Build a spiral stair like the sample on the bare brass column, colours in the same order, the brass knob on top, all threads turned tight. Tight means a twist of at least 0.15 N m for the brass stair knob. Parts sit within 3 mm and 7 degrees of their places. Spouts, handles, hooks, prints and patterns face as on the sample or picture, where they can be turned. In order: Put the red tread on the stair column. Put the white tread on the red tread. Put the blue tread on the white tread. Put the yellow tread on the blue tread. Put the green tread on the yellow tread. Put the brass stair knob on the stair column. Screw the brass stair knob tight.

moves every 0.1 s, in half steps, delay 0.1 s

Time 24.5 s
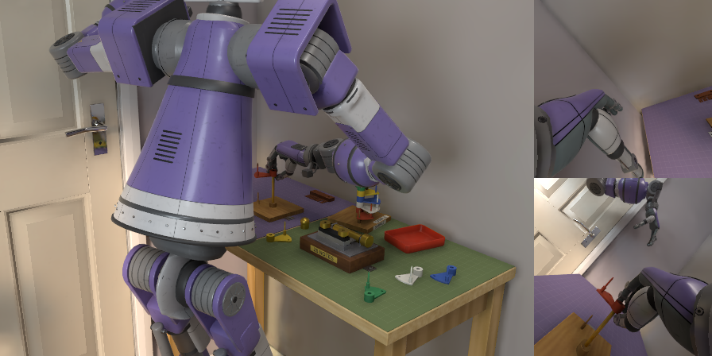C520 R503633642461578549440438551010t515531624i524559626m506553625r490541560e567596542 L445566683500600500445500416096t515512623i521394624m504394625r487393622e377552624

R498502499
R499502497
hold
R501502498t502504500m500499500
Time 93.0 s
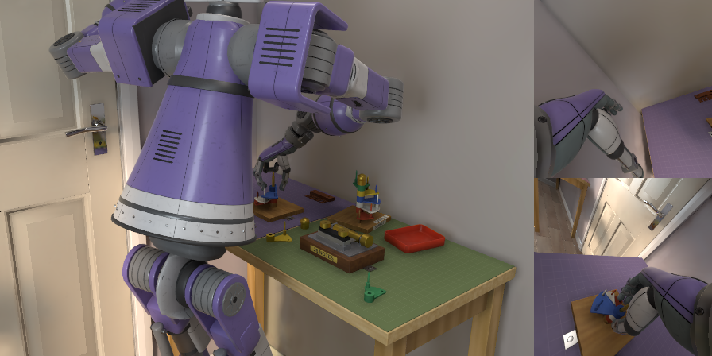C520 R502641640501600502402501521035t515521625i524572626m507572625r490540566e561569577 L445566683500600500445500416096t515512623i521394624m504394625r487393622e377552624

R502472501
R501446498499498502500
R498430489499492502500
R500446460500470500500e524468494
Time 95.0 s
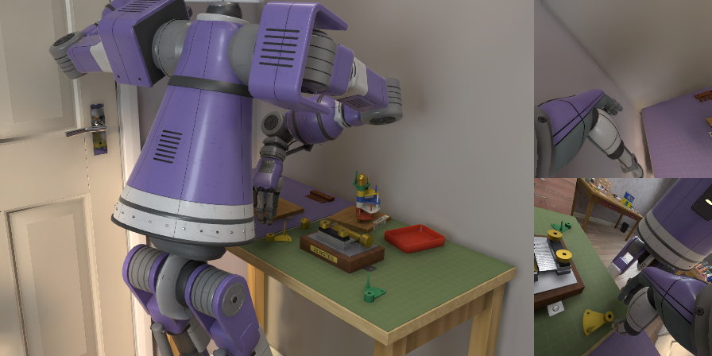C520 R500644590500600500467500406035t515521625i524572626m507572625r490540566e561570577 L445566683500600500445500416096t515512623i521394624m504394625r487393622e377552624

R500500500
hold
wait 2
R500510500
R501524498
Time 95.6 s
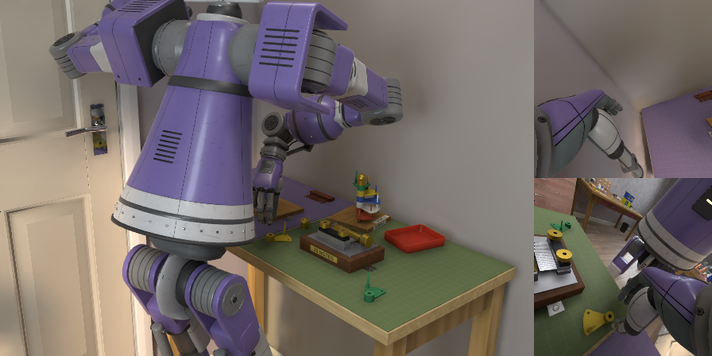C520 R500645590500600500467500406035t515521625i524572626m507572625r490540566e561570577 L445566683500600500445500416096t515512623i521394624m504394625r487393622e377552624

R501540498
R501548498
R501540498
R500528500e491508501
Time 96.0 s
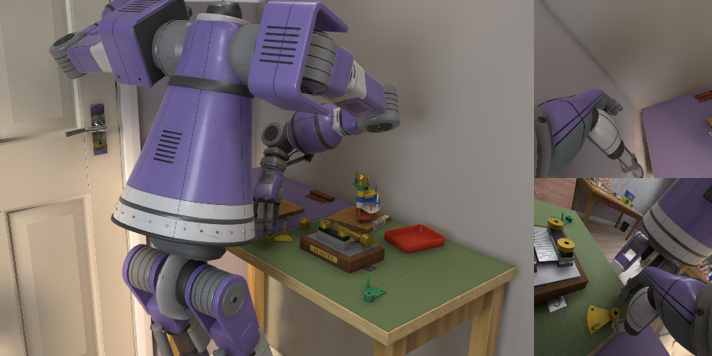C520 R500654589500600500467500406035t515521625i524572626m507572625r490540566e558575576 L445566683500600500445500416096t515512623i521394624m504394625r487393622e377552624

R500516500
hold
R500500500
hold
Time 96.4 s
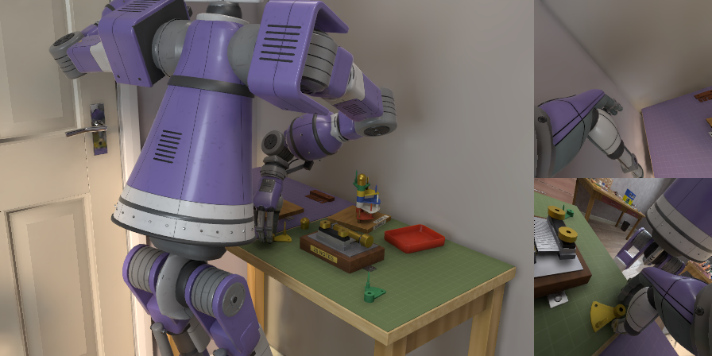C520 R500656589500600500467500406034t515522625i524571626m507572625r490540566e558576576 L445566683500600500445500416096t515512623i521394624m504394625r487393622e377552624

Rt500504500i500497500m500498500
Rt500506500i500494500m500496500
Rt500506500m500496500
Rt500505500i500494500m500495500
Rt500505500i500494500m500495500
Rt500505500i500494500
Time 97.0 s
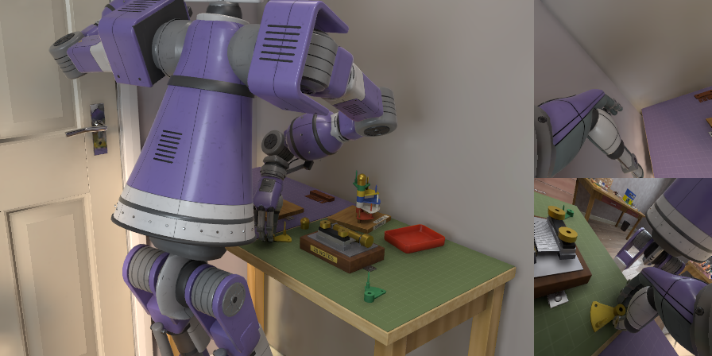C520 R500656589500600500467500406022t515528625i524565626m507567625r490540566e558576576 L445566683500600500445500416096t515512623i521394624m504394625r487393622e377552624

Rt500504500i500494500m500495500
Rt500505500i500494500m500495501
Rt500500499i500499499m500495500
Rt500500499m500495500
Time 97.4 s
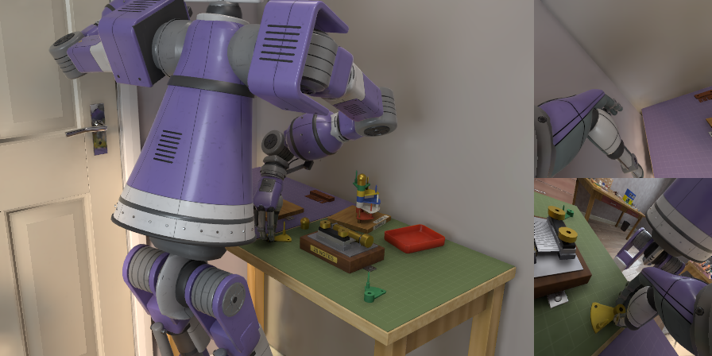C520 R500656589500600500467500406014t515531625i524560626m507561626r490540566e558576576 L445566683500600500445500416096t515512623i521394624m504394625r487393622e377552624

Rt501506499i499495499m499498499
Rt501509498r500500498
R500498500r500500497
R500490500m500499499
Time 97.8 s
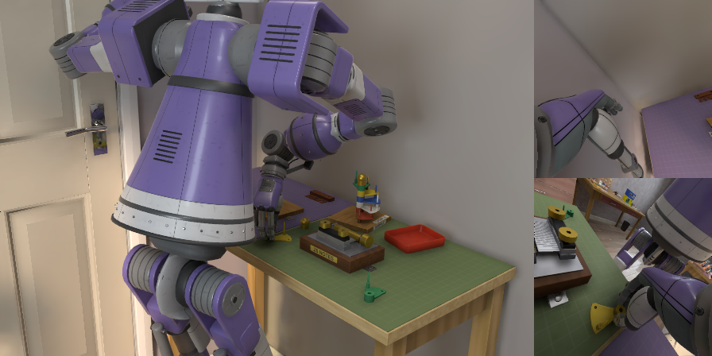C520 R500655589500600500467500406013t515532625i524559626m506560626r490540564e558576576 L445566683500600500445500416096t515512623i521394624m504394625r487393622e377552624

R500476500t501507499i499495498m500498499r500500497
R499454502500502500500t501506499r500501498
R500434506500508500500
R501416520500520500500
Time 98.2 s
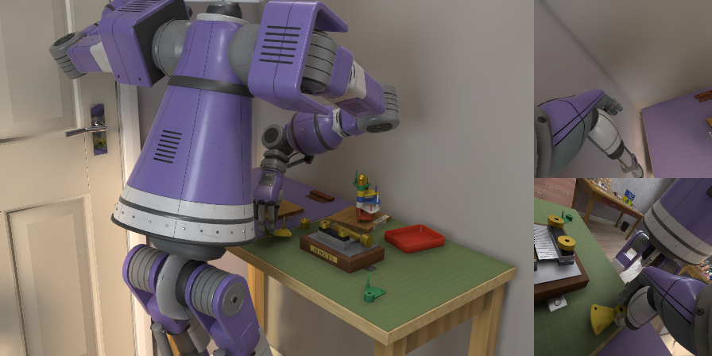C520 R500646590500600500465500406013t514531625i524559626m506560625r490541561e561571577 L445566683500600500445500416096t515512623i521394624m504394625r487393622e377552624

R502406535500534500500e530450498
R501412551500548500500e529452497
R500428564500558500500e523464495
R503452575499562502500e515480495
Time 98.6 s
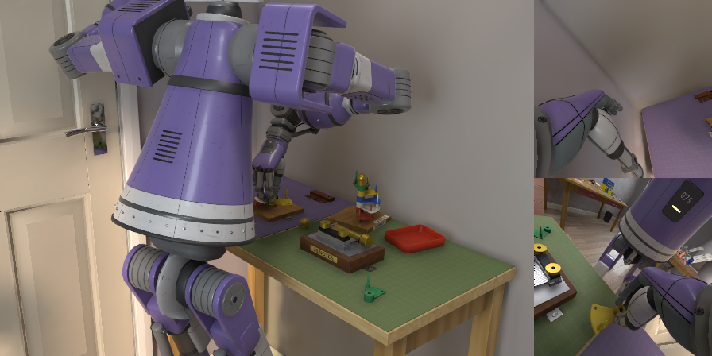C520 R500627600501600500435501424013t514531625i524559626m506560625r490541561e567561576 L445566683500600500445500416096t515512623i521394624m504394625r487393622e377552624

R504474584499564502500e505490498
R504492589500564500500e497498501
R504500591500564500500e494502506
R502502590500564500500e491502507
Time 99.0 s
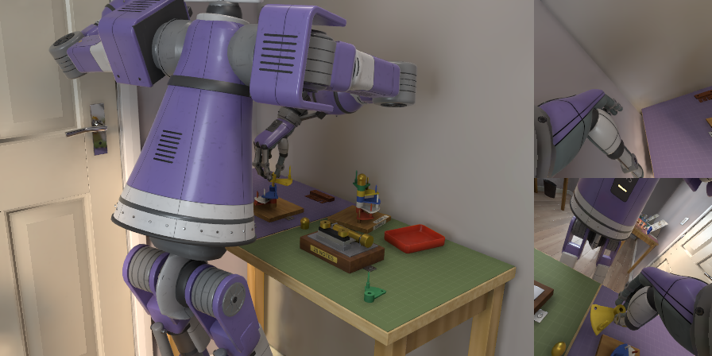C520 R501624617500600500409500457013t514531625i524559626m506560625r490541561e567560576 L445566683500600500445500416096t515512623i521394624m504394625r487393622e377552624

R501504585503560499500e490500509
R502502577503554499500e490498509
R503504563502544501500e490500509
R501502545502532501500
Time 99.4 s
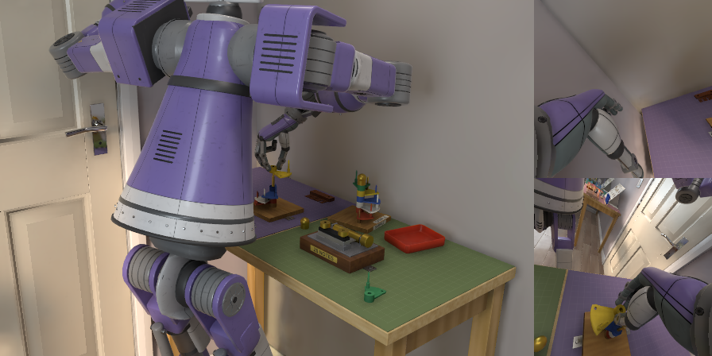C520 R502624635500600499400500499013t514531625i524559626m506560625r490541561e564560579 L445566683500600500445500416096t515512623i521394624m504394625r487393622e377552624

R501502526503520499500
R500502511
hold
R500500500
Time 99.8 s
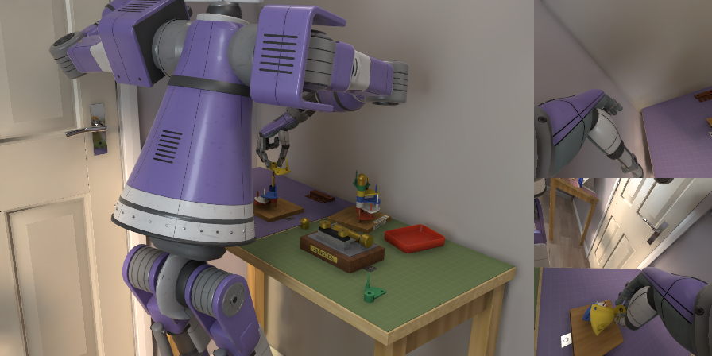C520 R502624640500600500401500512013t514531625i524559626m506560625r490541561e564560579 L445566683500600500445500416096t515512623i521394624m504394625r487393622e377552624

hold
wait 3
R499502502499504502500
R499504502497508501500
R501506503496510501500
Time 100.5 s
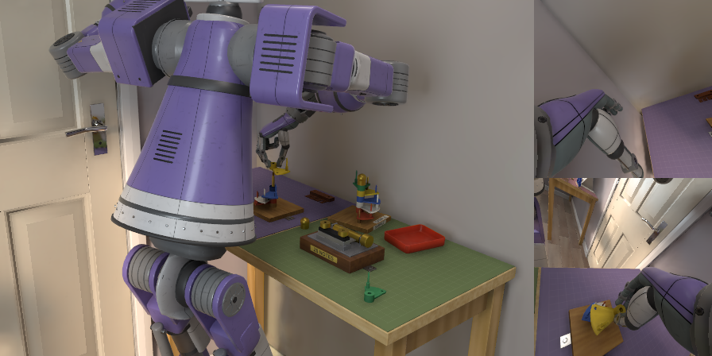C520 R502625640500600499401500515013t514531625i524559626m506560625r490541561e564560579 L445566683500600500445500416096t515512623i521394624m504394625r487393622e377552624

R502506501497510501500
R500508500497512501500
R499510502497510501500
R499516502498506499500
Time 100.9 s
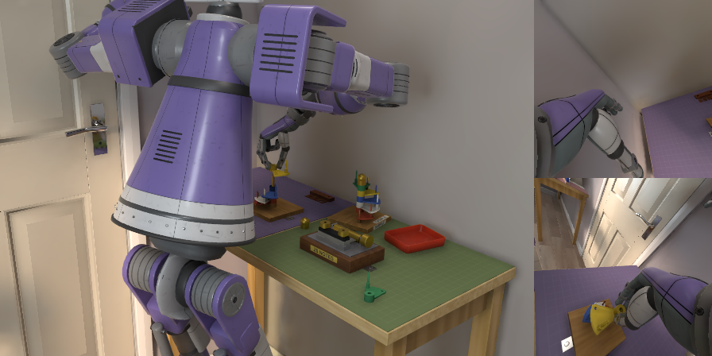C520 R502626640499600497403499522013t514531625i524559626m506560625r490541561e564561578 L445566683500600500445500416096t515512623i521394624m504394625r487393622e377552624

R500520500
R500520500
R500516500
hold
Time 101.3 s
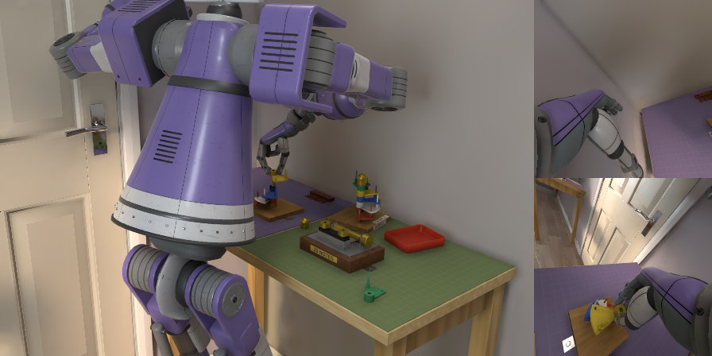C520 R502631640499600497403500523013t514531625i524559626m506560625r490541561e563563578 L445566683500600500445500416096t515512623i521394624m504394625r487393622e377552624

hold
hold
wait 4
R501506498
R501514498502500501500
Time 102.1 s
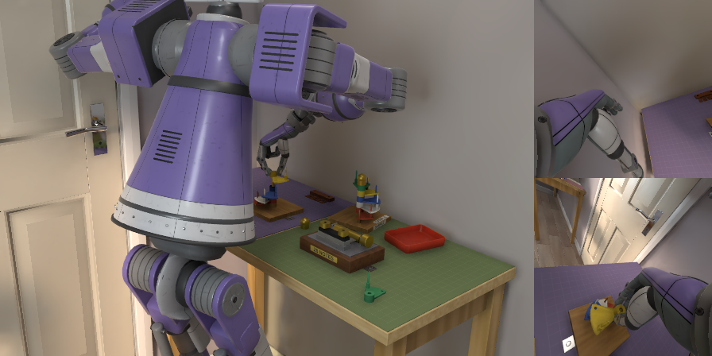C520 R502631640499600497403500523013t514531625i524559626m506560625r490541561e563564578 L445566683500600500445500416096t515512623i521394624m504394625r487393622e377552624

R500522500502498501500
R500526500500494500500
R500522500500494500500
R500516500500494500500
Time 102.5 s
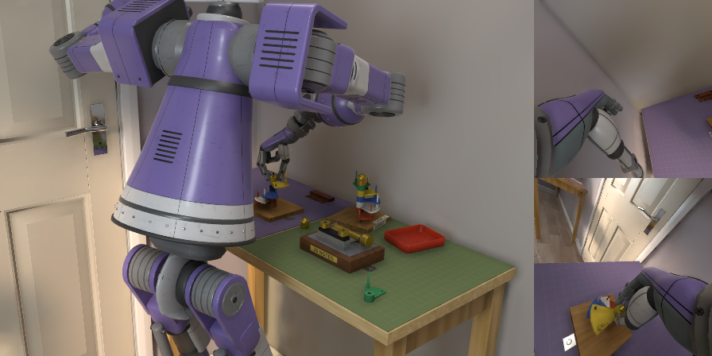C520 R502636640499600498402499520013t514531625i524559626m506560625r490541561e561567578 L445566683500600500445500416096t515512623i521394624m504394625r487393622e377552624

R500508500
hold
hold
hold
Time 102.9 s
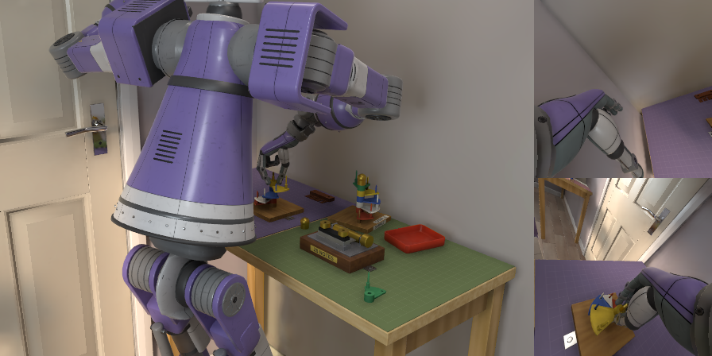C520 R502637640499600498402500518013t514531625i524559626m506560625r490541561e561568578 L445566683500600500445500416096t515512623i521394624m504394625r487393622e377552624

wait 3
Rt500503499i500497499m500499499
Rt501500500i500499500m500499500
Rt500499500i500501500m500501500
Rt500499500i500502500m500502500
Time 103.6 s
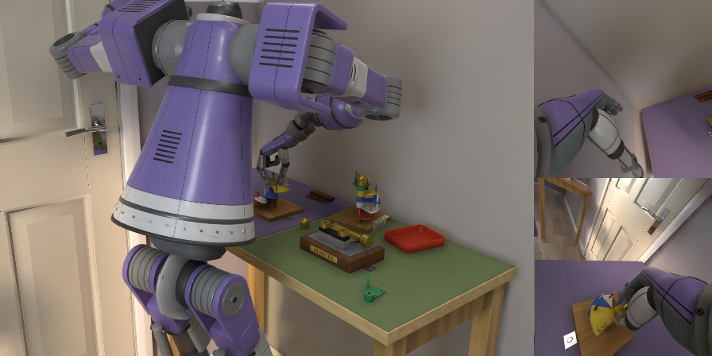C520 R502637640499600498402500519015t514530625i524560626m506560625r490541561e561568578 L445566683500600500445500416096t515512623i521394624m504394625r487393622e377552624

Rt500498500i500503500m500503500
Rt500497500i500503500m500504500
Rt500493499i499509499m500508500r500500502
Rt501493499i499510499m500509500r500499503
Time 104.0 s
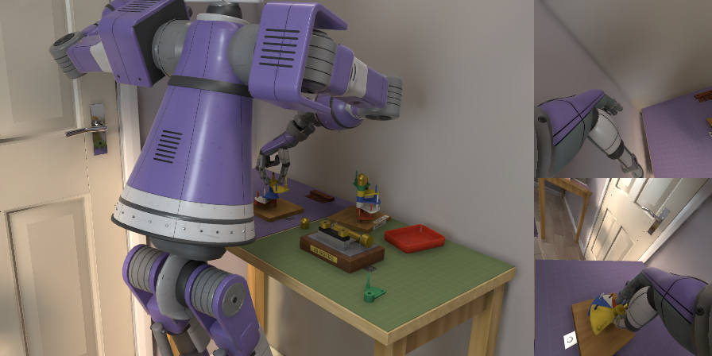C520 R502637640499600498402500519023t514527625i524564626m506565625r490541562e561568578 L445566683500600500445500416096t515512623i521394624m504394625r487393622e377552624

Rr500499504
Ri500504500
hold
Rr500500501
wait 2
